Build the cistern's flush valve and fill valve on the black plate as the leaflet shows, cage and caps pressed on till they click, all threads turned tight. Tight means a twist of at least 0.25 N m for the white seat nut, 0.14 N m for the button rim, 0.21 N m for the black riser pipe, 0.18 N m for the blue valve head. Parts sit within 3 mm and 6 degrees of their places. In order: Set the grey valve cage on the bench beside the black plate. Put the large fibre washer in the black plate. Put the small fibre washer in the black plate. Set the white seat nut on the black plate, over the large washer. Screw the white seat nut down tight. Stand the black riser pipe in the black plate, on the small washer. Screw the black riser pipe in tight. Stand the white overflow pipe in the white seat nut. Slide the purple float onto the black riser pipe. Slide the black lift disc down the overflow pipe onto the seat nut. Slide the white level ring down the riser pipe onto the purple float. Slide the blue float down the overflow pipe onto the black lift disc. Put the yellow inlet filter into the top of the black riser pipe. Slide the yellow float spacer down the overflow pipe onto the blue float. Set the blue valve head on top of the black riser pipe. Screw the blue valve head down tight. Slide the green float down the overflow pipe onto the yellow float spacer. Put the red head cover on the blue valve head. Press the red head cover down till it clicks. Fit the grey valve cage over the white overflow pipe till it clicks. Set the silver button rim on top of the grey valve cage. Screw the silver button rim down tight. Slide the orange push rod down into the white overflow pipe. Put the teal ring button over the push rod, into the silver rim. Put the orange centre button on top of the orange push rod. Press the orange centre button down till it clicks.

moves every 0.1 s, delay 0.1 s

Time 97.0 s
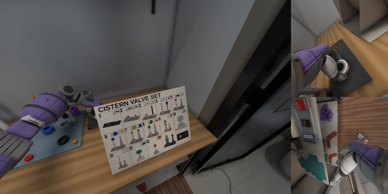C537 R527665239404512525517597515096t515488623i521606624m504606625r487607622e576586167 L423619358500600501406500465051t516487625i524421626m505421626r490458556e400570279 E509537

L499500500500460501500t500502500i500498500m500498500
L499500500500450500500t500505500i500494500m500495500r500501503
L501499500501450499500t499503500i499494500r500501505e487508472
L501500501501451499500i500497500r500502508e498514480
L501500501500449499500m501499500r500501506
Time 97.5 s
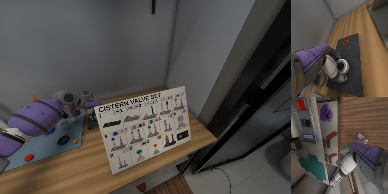C537 R528666239404512525517597515096t515488623i521606624m504606625r487607622e576586167 L423619358499600500445500416060t516492625i524416626m505417626r490459559e393573267 E509537

L500500501500449500500t500499500r500501505
L499500500500447500500
L499501500500447500500
L499500501500446500500
L500500501499445501500
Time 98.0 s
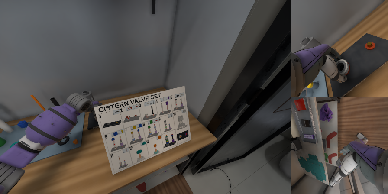C537 R527666239404512525517597515096t515488623i521606624m504606625r487607622e576586167 L423619358500600500533500405061t515491625i524415626m506416626r490460566e401583266 E509537

L501501500499448501500
L502501499499464501500
L501500499
hold
hold
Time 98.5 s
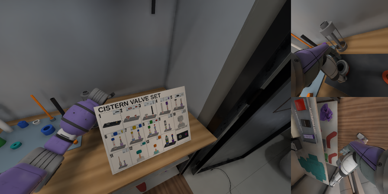C537 R527666239404512525517598515096t515488623i521606624m504606625r487607622e576586167 L423619358499600500587500450061t515491625i524415626m506416626r490460566e417588277 E509537

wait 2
L500501500
hold
L501501500
hold
L500500500500499500500
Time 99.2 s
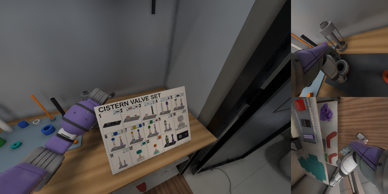C537 R528666239404512525517597515096t515488623i521606624m504606625r487607622e576586167 L423619358499600499586500450061t515491625i524415626m506416626r490460566e418588277 E509537

hold
L500500500500500500500t500497500i500504500m500505500
L500500500500501500500t500496500
Li500504500m500506500
L499500500500502500500t500496500i500505500m500506500
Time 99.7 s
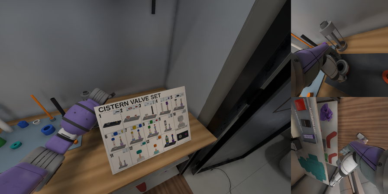C537 R527666239404512525517597515096t515488623i521606624m504606625r487607622e576586167 L423619358499600499586500450055t515489625i524418626m506420626r490460566e418588277 E509537

Lt500501500i500505500m500506500
L500500500500502500500i500506500m500501500
L500500500i500506499m500500499
L500500500500501500500t500497500i499502500m500504499
L501500500500509500500t500485499i499506499m500509498r500499498
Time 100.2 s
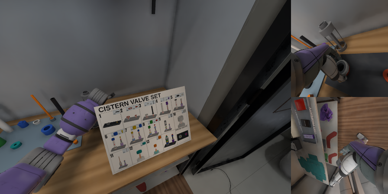C537 R528666239404512525517597515096t515488623i521606624m504606625r487607622e576586167 L423619358499600499585501448052t516490625i524424626m506423626r490460566e417588277 E509537

L501500500500527500500t501474496i498511498m500514497r500500497
L501500500500544499500t502470494i499515497m499515495
L500500500500551499500t502471494r500500497e457485474
L500500500500552500500t502470494i499517497m500517495r500500497
L501500499500553500500t501470493
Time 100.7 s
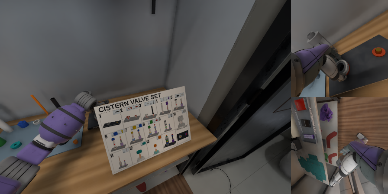C537 R528666239404512525517598515096t515488623i521606624m504606625r487607622e576586167 L423619358499600500539500408048t516487625i524424626m506425625r490460562e405586269 E509537

L501500499500551499500r500499497
L500500499500551499500
L500500499500552499500
L500500499500552499500r500499498
L500500499500551499500
